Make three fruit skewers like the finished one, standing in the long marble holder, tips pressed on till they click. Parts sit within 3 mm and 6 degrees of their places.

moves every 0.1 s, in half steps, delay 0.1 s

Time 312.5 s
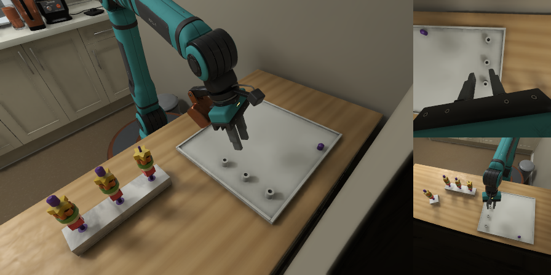C544 R518604353529594484452500412031

R635528541499490498500
R636530542499490498500
R635530542502490499500
R635530541502490499500
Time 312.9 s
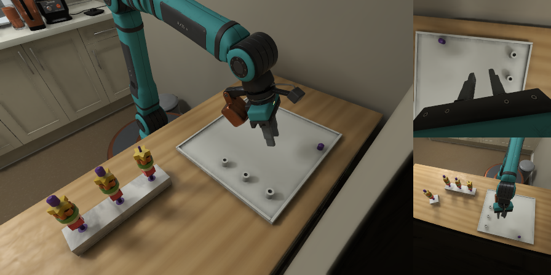C544 R540609360530594485457499410031

R634532541501490497500
R633534541499492498500
R624536540499492498500
R614534535
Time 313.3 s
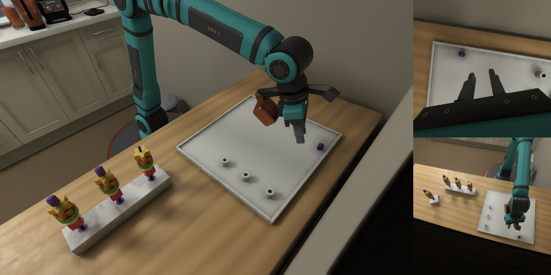C544 R563615366531594487462500408031

R591534528
R568530520501498497500
R540524514
R520516507
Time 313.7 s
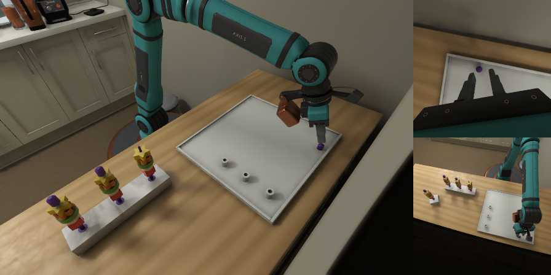C544 R578621371531594487464500407031

R508508503
hold
hold
hold
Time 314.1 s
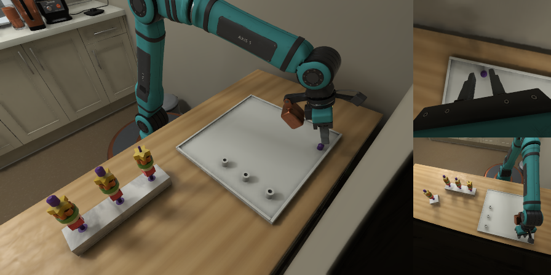C544 R580623371532594488464500407031

hold
hold
hold
R495496498
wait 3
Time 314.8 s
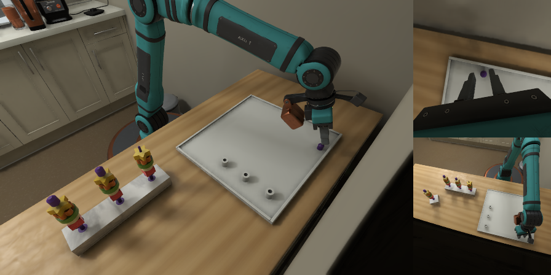C544 R580623371532594488464500407031

hold
R496512500
R496528500
R496542500
R498544501
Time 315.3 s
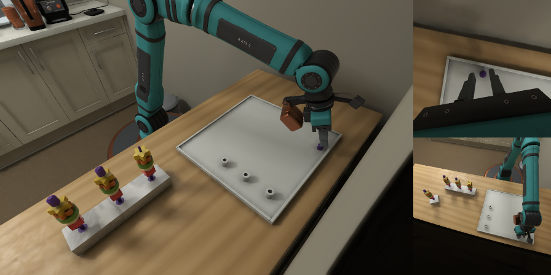C544 R579627371532594488464500407031

R498536501
R498524501
R496514501
hold
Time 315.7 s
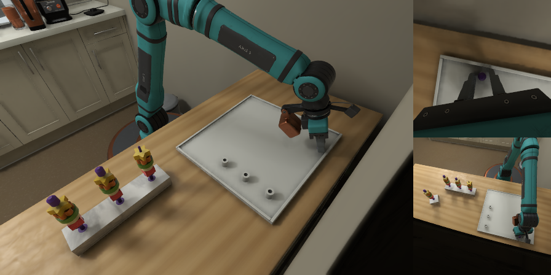C544 R579632371532594488464500407031

hold
R497496499
R497496499500500500469
hold
hold
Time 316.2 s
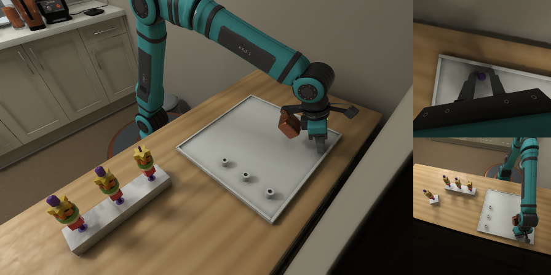C544 R579633371532594488464500407017

R498496501
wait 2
R491484499
R480470497
R457456495
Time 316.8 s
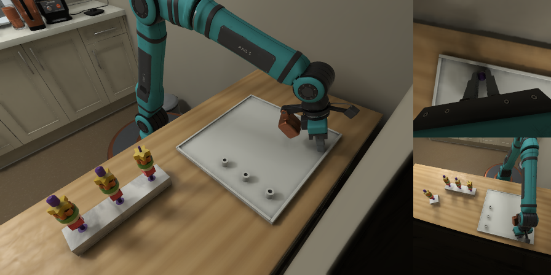C544 R578631371532594488464500407017

R432450492500502500500
R407446487500506500500
R387444484500508500500
R375446483501510502500
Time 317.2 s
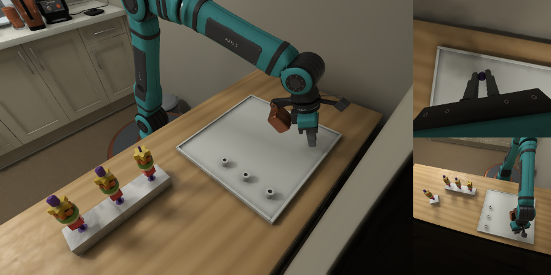C544 R565623369532594487462500408017

R369448483501510502500
R368452482501510502500
R367454481498512501500
R366456483498512501500
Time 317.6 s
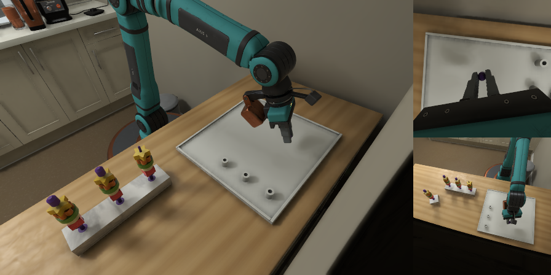C544 R544615366531594486457501410017

R367456482498514501500
R366458483501514502500
R366458482501514502500
R367458482501512502500
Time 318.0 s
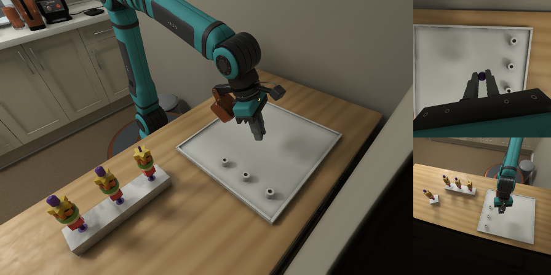C544 R522608363530594483450501413017

R367456482498512501500
R365456481498512501500
R366458482498514501500
R367456481501514502500
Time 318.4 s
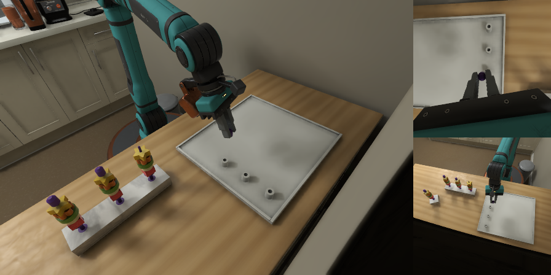C544 R500601360529594481444500417017

R367456481501512502500
R365456482501512502500
R367458483498510501500
R375460484498510501500
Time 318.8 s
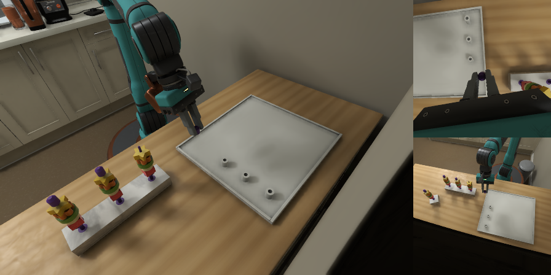C544 R478594356528594480439501421017

R387464484
R408470486500506503500
R428476491
R451482494
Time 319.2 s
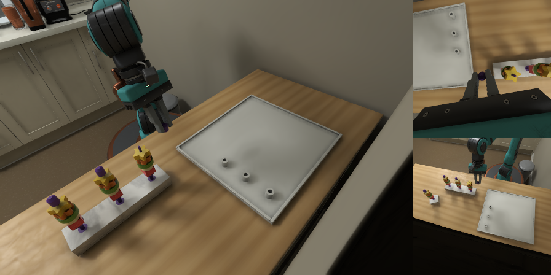C544 R461589354526594478436500423017

R469488497
R483492498
hold
hold
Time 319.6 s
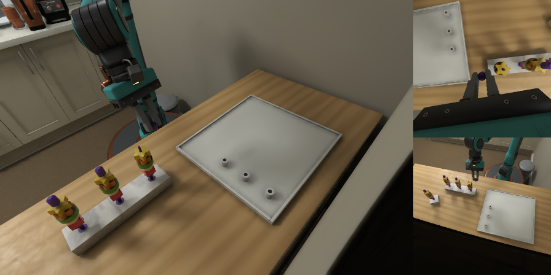C544 R457588353526594478436500423017

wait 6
R501500504
hold
hold
hold
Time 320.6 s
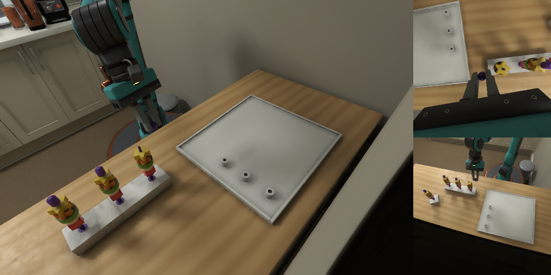C544 R458588354526594478436500423017

hold
R491498492
R482498481
R469498466
R463500458
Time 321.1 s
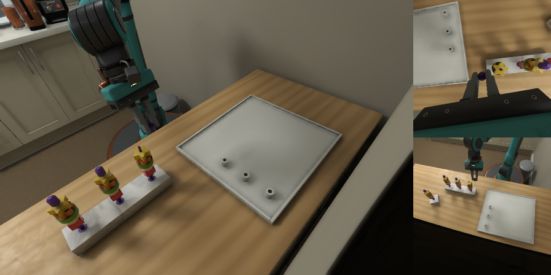C544 R455588351526594478436500423017

R461502457
R466504463
R477508475
R486514486
